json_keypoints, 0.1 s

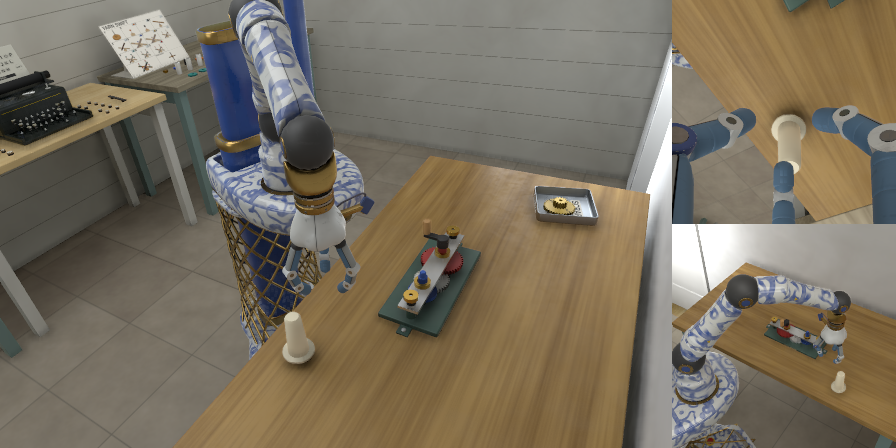R 515 -213 984, -1 0 -100, 79 -62 -1, 52, tips 0 -34 147, 29 17 147, -30 17 147. Base. Camera 1027 -524 1504, -68 46 -57, 60 79 -8
{"arm": {"points": [516.8, -213.5, 1103.7, 487.3, -191.2, 984.0, 543.6, -235.4, 983.3], "thumb": [0.0, -33.6, 146.7], "index": [29.4, 16.7, 146.6], "middle": [-29.5, 16.7, 146.6]}, "base": [0.0, 0.0, 0.000]}

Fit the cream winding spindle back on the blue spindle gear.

{"arm": {"points": [514.3, -262.7, 1089.4, 485.1, -240.3, 969.7, 541.5, -284.7, 969.2], "thumb": [0.0, -33.3, 146.7], "index": [29.5, 16.7, 146.5], "middle": [-29.7, 16.7, 146.5]}, "base": [-0.1, 0.1, 0.000]}
